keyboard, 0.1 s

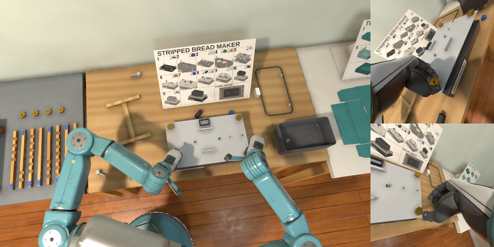R 250 1030 236, 0 100 -1, 47 0 88, 34, tips 15 22 124, 24 72 126, 6 71 125. L -45 1079 192, 0 100 1, -38 1 -92, 17, tips 16 -30 124, 24 -61 125, 6 -63 125. Base. Camera 1195, 0 95 32, 100 0 0

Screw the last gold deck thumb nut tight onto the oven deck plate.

L> f2 x15
